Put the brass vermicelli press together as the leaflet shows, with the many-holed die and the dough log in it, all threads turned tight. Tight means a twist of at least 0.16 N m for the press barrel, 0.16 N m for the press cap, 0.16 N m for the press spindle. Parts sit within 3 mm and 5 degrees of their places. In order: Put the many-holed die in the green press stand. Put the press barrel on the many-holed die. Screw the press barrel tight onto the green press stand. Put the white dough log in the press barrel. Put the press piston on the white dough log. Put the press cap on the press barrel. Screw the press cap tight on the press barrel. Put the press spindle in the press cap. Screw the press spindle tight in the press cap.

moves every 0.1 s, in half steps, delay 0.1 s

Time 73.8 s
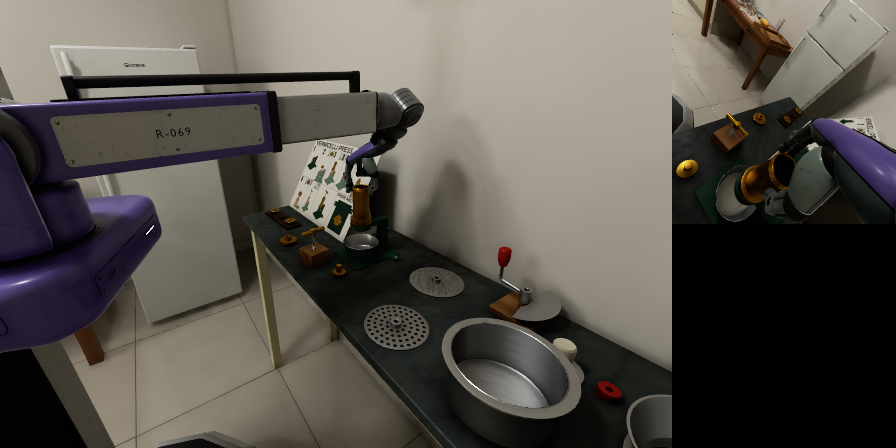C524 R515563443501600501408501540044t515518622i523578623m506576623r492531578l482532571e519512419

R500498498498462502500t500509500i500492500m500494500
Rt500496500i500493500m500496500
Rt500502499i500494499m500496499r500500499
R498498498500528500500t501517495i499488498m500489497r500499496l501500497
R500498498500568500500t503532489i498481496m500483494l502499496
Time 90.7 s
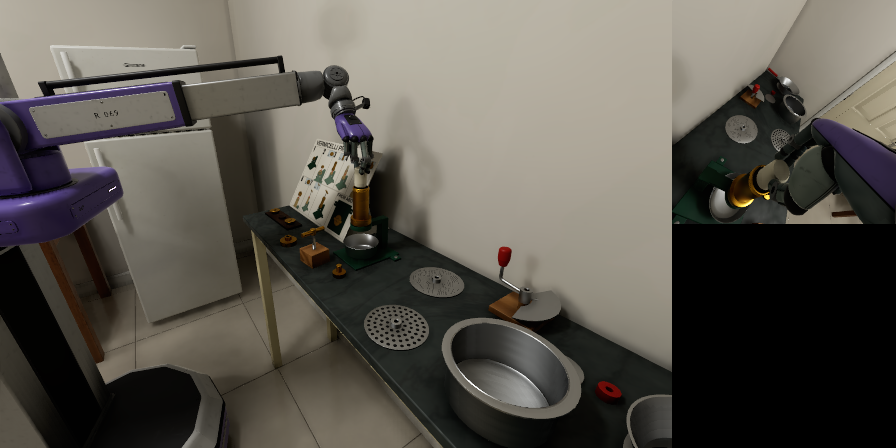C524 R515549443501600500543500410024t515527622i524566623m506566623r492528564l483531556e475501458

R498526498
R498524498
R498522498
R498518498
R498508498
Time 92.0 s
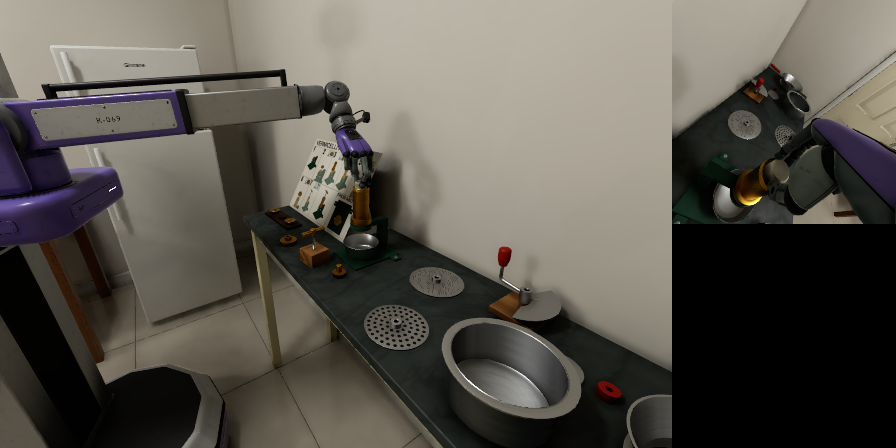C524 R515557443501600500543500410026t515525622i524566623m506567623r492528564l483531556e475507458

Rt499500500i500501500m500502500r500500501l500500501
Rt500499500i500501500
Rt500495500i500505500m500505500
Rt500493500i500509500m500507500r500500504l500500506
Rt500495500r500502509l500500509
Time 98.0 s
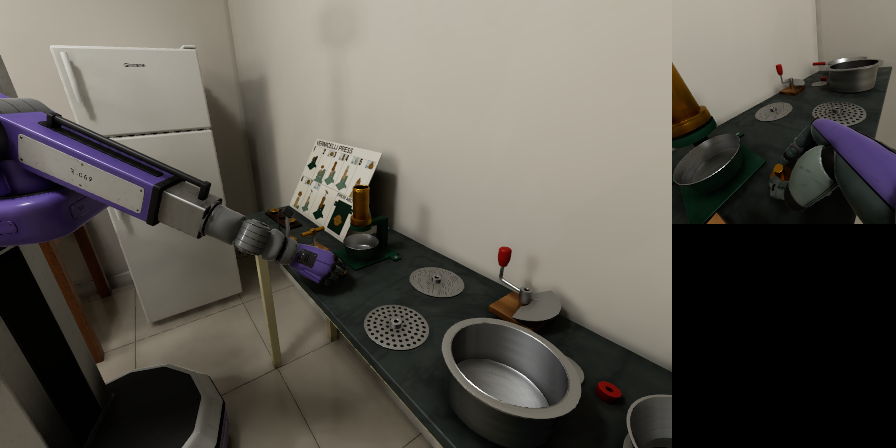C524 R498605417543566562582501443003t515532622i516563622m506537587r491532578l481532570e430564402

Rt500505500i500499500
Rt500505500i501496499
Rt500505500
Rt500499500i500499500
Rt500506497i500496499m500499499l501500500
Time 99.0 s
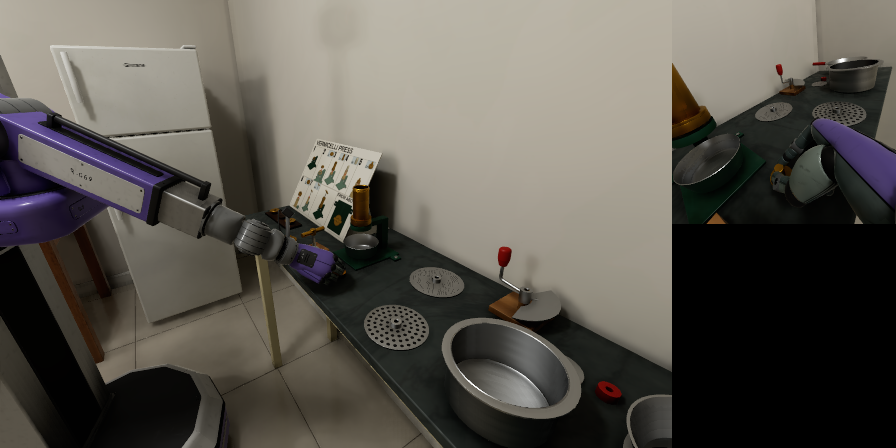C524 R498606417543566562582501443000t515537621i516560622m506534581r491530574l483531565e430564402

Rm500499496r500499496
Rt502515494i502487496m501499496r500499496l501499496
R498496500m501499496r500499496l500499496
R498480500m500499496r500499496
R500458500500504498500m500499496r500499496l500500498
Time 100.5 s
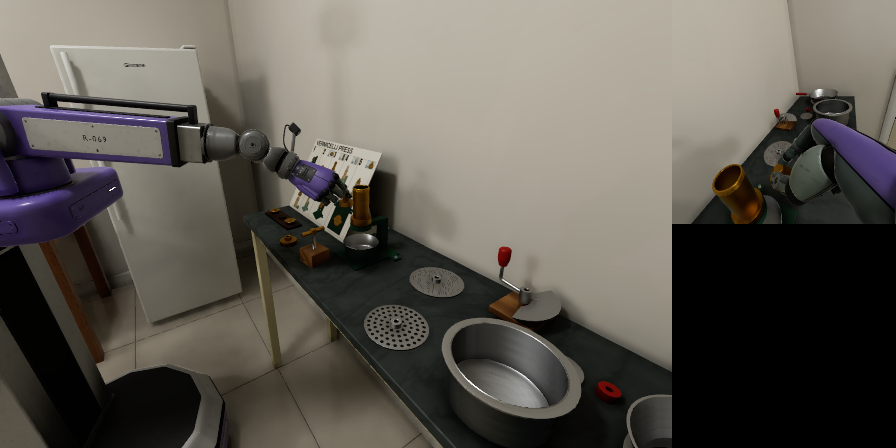C524 R505554428558566548563501422000t515537622i516560622m507532571r492528565l483531556e431522421

R531422555500518500500
R531442555500518500500
R529472551500518498500
R522504540502518498500
R512528525502518500500
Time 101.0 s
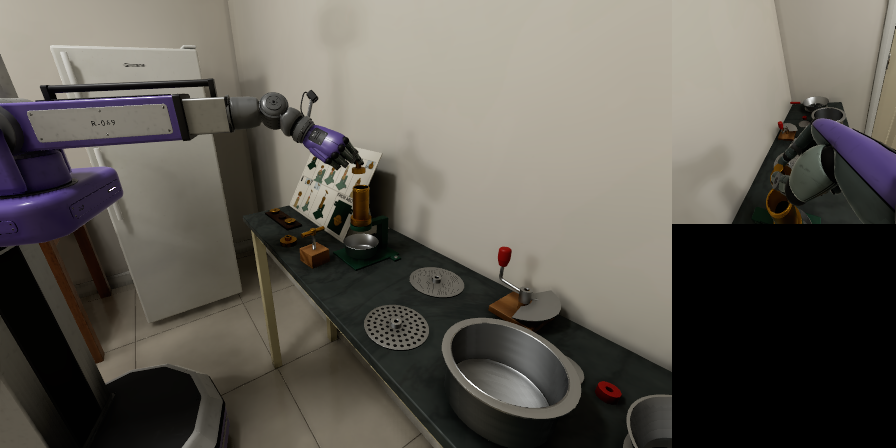C524 R513544442566565537548501412000t515537622i516560622m507532571r492528565l483531556e440513439

R505536514500516500500
R500524504
R498508500
R498500496
hold
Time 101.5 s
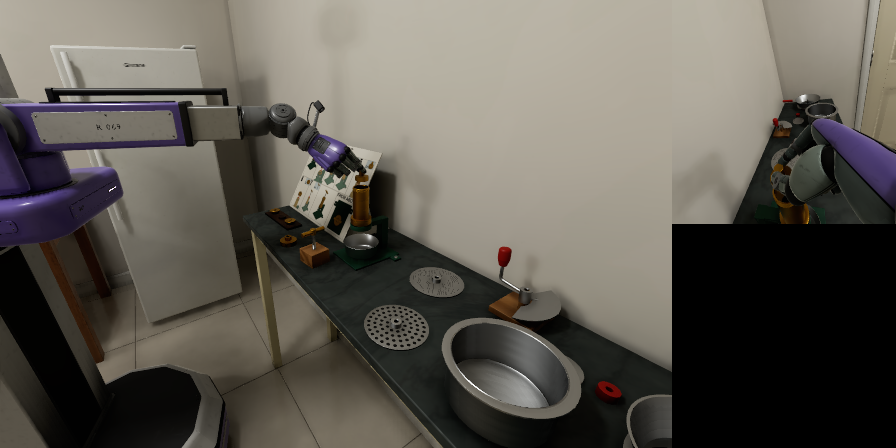C524 R514549443568566533543500410000t515537622i516560622m507532571r492528565l483531556e442518443

hold
hold
hold
R498498496
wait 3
R498504498504502500500
R498512500t504514494m500501499
R498518500504500502500
R496520498
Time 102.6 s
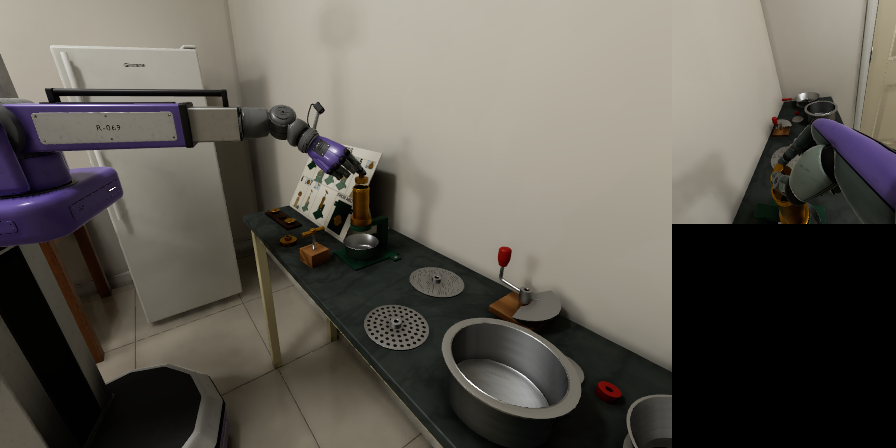C524 R514552443568565534542503409000t516537622i516560622m507532570r492528565l483531556e442520443

R496520498
R498522498
R500520498
R498514498502500500500
R498506498
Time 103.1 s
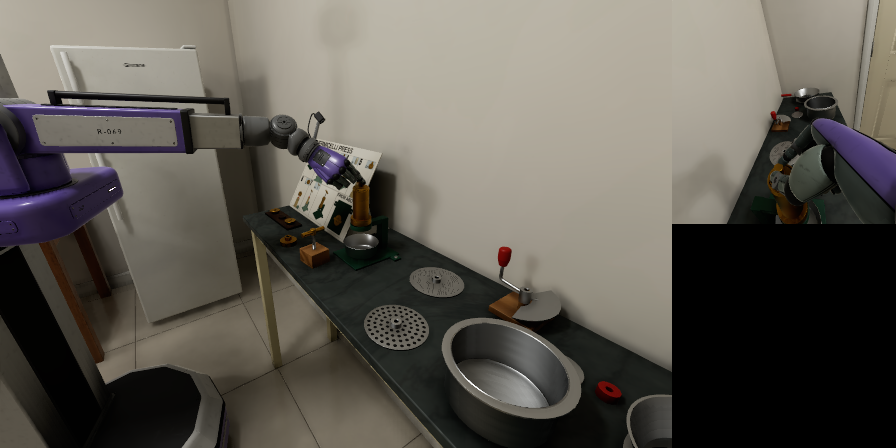C524 R514557443568565534543503410000t516537622i516560622m507533570r492528565l483531556e442524443

hold
hold
R498498498
Rt501514495
Rt501507497i501493498r500500499
Rt501500500i500499500r500500501
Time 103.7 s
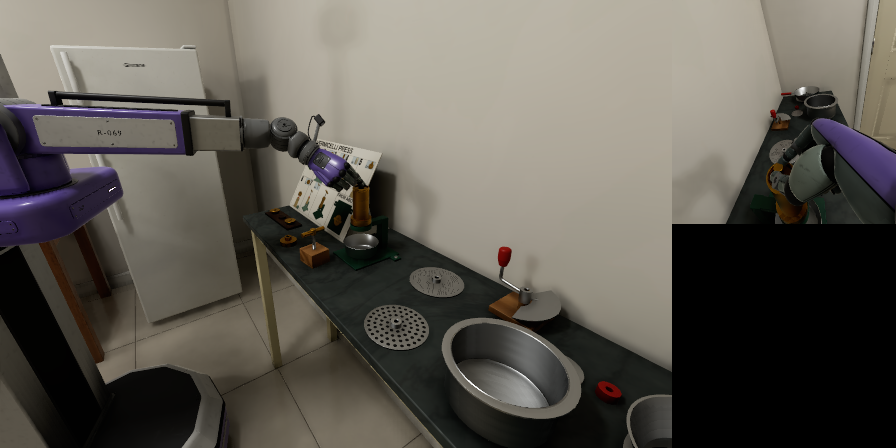C524 R514558443568565535543504410000t516537622i516560622m507533570r492528565l483531556e441524443

Rt501499500i500501500r499500500
Rr500500499
Rt500499500i500501500r500500499
Rt499494500i499505501m500500505r500500503l500500505
Rt499492500i499507501m500501505r500501507
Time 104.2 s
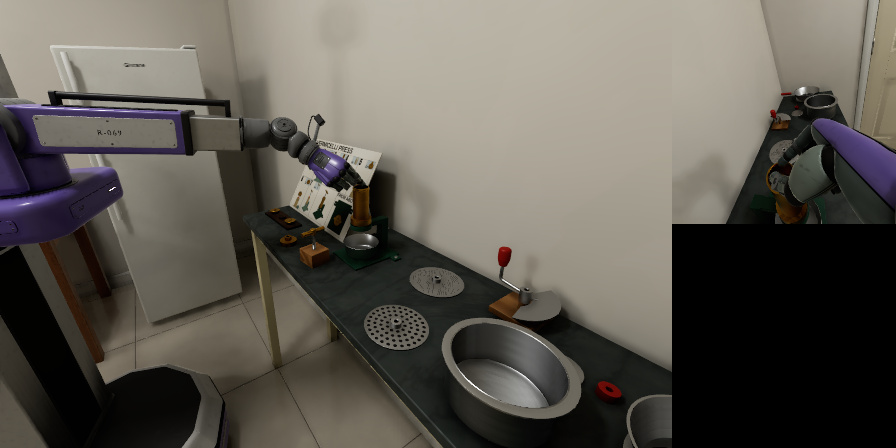C524 R514557443568565535543504410000t516535622i516563622m507533571r492528566l483531557e441524443

Ri499505501m499502511r500501505l500500506
R500498498498500500500i500502500m500501506r500501503l500501508
Rm500500507r500502506l499501505
Rm500501506r499502506l499502504
R498496498t500498500i500502500r500501503l500501502
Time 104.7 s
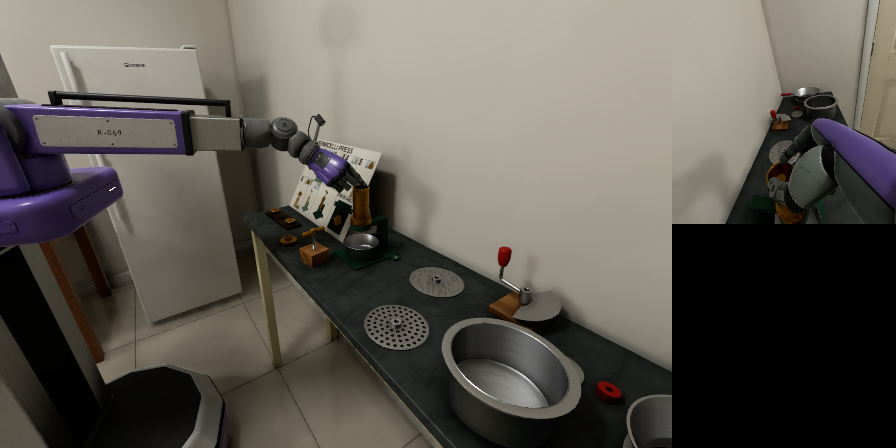C524 R514557443568565534543503410007t515528622i515567623m507534581r492530574l482532566e442524443

R496484498500496500500t500494500i500505500r500501502l500500504
R490474501500492500500t500491500i500509500m500501502
R475478506500490500500t500489500i500511500m500501502l500500503
R457492514498486504500t500489500i500512500
R438512524491484513500t500488500i500511500
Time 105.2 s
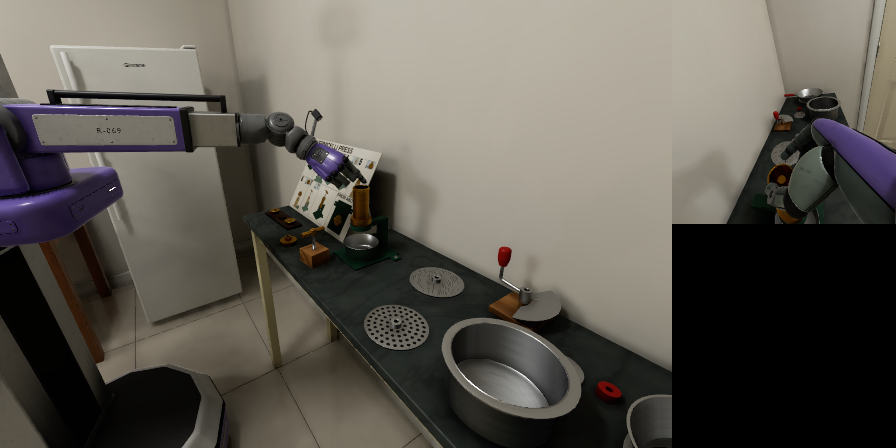C524 R509554445564567538549503413025t515517622i515579623m507536586r492532578l482532570e437521441

R424528529486484521500t500488500i500511499
R419540532483484528500
R417548532481484528500
R419554532479484528500
R419558534479484528500
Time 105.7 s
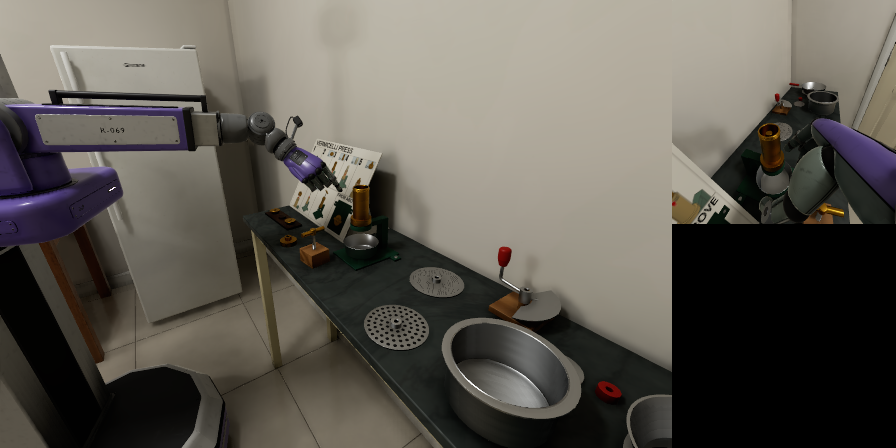C524 R488565453543584534560501420043t515505622i515590622m507536587r492532578l482532570e424523447

R423562534478484526500
R425564531478484526500
R427566531476484526500
R431568531476484524500
R438570528476484524500
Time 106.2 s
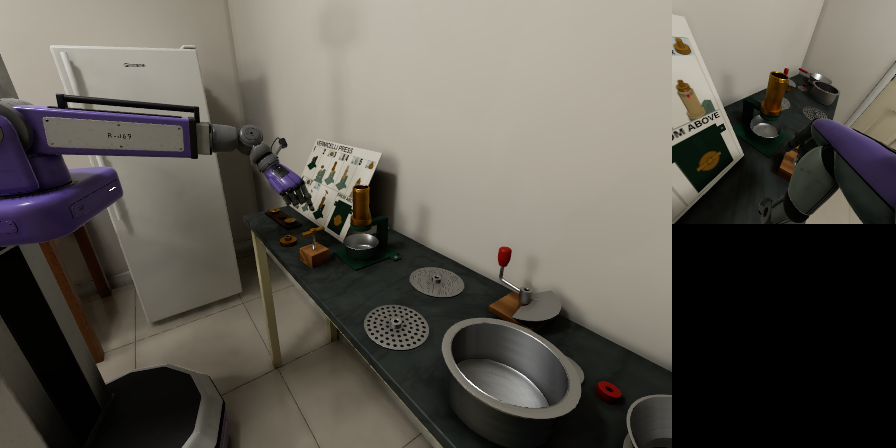C524 R467583461519596519571500429043t515505622i515590622m507536587r492532578l482532570e414531457

R448566523474484525500
R465556515474484523500
R481542510476486520500
R492522505485490513500
hold
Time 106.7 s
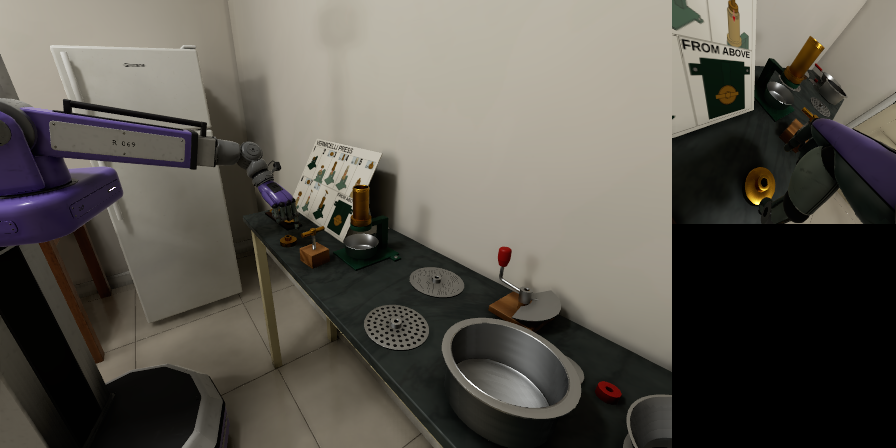C524 R459596465501600501579500438043t515505622i515590622m507536587r492532578l482532570e414540466

R500500496
hold
hold
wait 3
Rt500499500i500502500m499501502
Rt500495500i503506499m498510516
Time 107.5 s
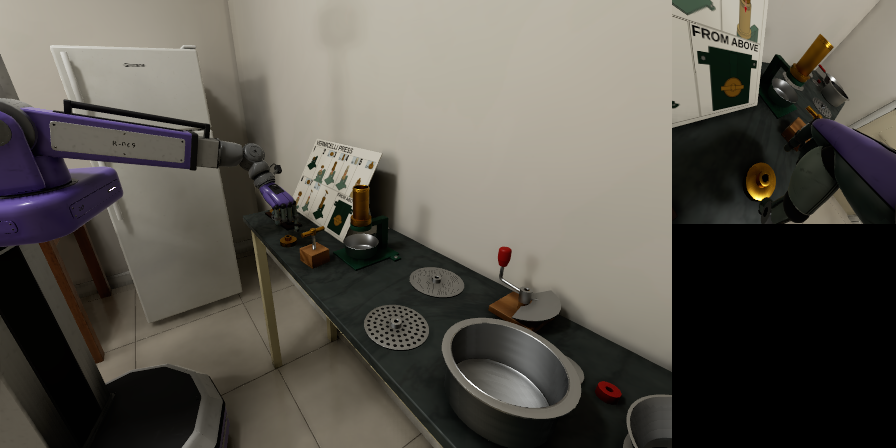C524 R459596465500600500579500439044t515505622i515591622m506536588r492532578l482532570e414540465

Rt500490501i506510499m498528531
Rt500487500i506511497m501558533
Rt500490500m503559522
Rt500494499i503504499m501538507
Rm500520499
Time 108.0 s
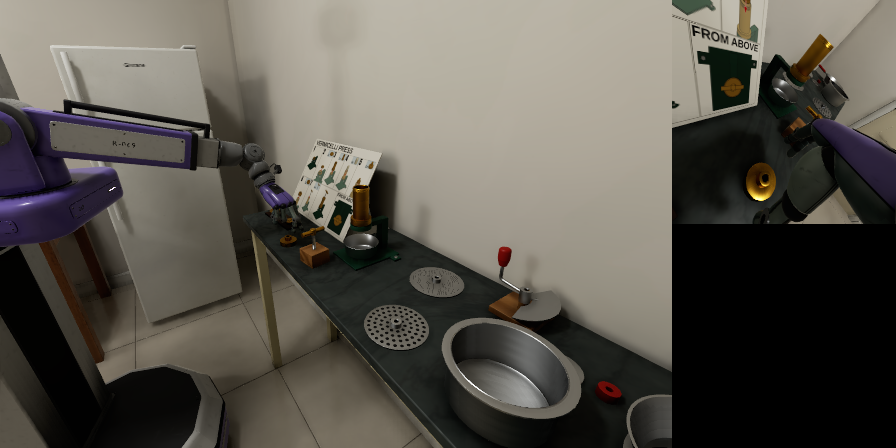C524 R459596465500600500579500439093t515491622i522603619m507597624r492532578l482532570e414540465

hold
Rt500501500i500499500m500501499
R500506500t500505500i500496501m500494500
R498516502t500509500i500493502m500490500
R498526502t500511500i500491503m500489500
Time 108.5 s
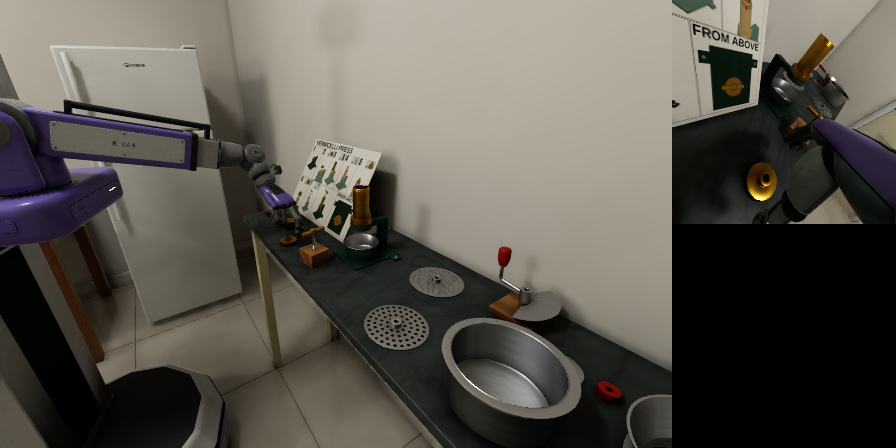C524 R459599465500600500579500439086t515497622i524598621m506597623r492532578l482532570e414541466

R498530500t500510500m500495500
R498534500t500505500i500494501m500495500
R498534500t500504500i500498500m500497500
R500530498t500503500i500496501m500495500
R500526498t500503500i500494501m500495500
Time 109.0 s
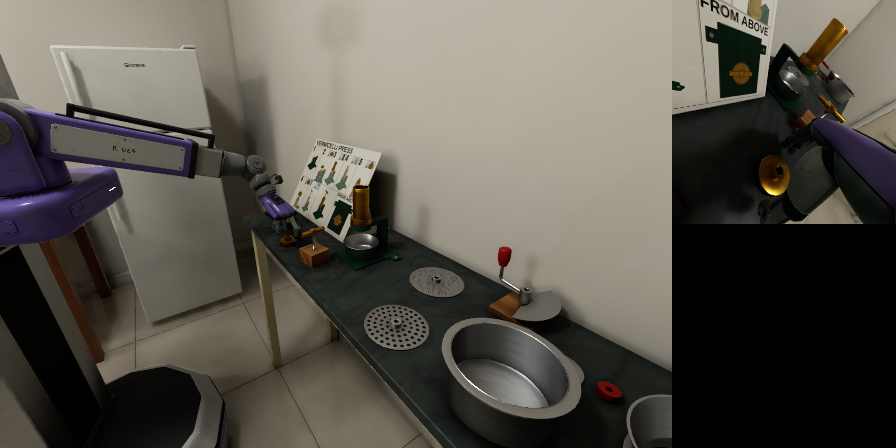C524 R458607466500600500579500439071t515505622i524591622m506590623r492532578l482532570e414549466

R500514498t500503500
Rt500503500
Rt500501500i500501500
Rt500506500i500497500m500495500r500499499l501500500
Rt499499500i500501500m500499500r499500500l500500501
Rt499502500i500497500m500497500
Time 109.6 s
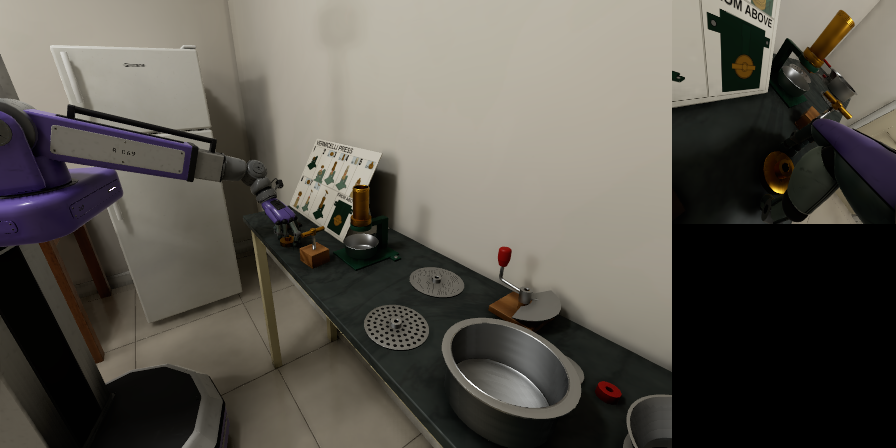C524 R458609466500600500579500439060t515510622i524585623m506584623r491531578l482532570e414550466

Rt500503500i500495500m500495500
Rt500508500i500491500m500493500
Rt500511500i500491500m500495500
Rt500506500i500501500m500499500
Rt501514497i499497500m500492498r501499497l501500498
